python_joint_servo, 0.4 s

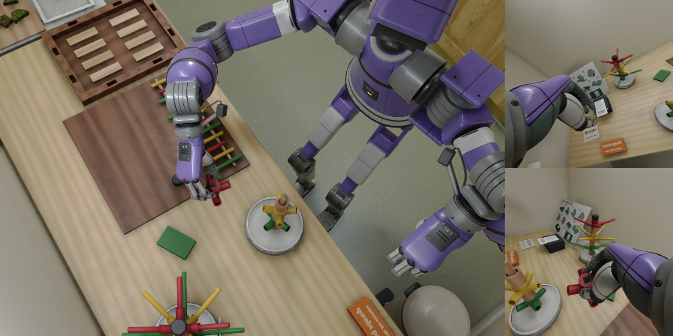R joints 80 37 -39 96 77 -74 26, 554 -75 216, -18 46 -87, 90 43 4, 27, tips 15 25 124, 24 66 125, 7 67 125, -10 42 56. L joints 120 59 -40 101 79 -115 33, 451 318 449, 0 0 -100, -100 0 0, 14, tips 15 -32 124, 23 -61 125, 6 -61 125, -10 -40 66. Torso joints 458. Base. Camera 817 237 1266, -32 -25 -92, -72 69 6
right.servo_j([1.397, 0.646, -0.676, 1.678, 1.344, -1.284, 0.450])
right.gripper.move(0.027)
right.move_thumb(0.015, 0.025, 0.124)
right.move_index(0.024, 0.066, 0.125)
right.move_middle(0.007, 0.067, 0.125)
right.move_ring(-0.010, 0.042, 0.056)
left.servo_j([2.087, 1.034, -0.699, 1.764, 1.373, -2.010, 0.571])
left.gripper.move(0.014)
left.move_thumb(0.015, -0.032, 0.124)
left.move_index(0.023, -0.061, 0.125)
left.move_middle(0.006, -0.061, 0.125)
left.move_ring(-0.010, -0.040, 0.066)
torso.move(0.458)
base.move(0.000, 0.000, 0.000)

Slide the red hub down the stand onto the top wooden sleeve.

right.servo_j([1.559, 0.502, -0.728, 1.722, 1.451, -1.413, 0.525])
right.gripper.move(0.012)
right.move_thumb(0.018, 0.050, 0.115)
right.move_index(0.022, 0.054, 0.121)
right.move_middle(0.006, 0.055, 0.120)
right.move_ring(-0.010, 0.041, 0.057)
left.servo_j([2.086, 1.035, -0.699, 1.765, 1.373, -2.009, 0.572])
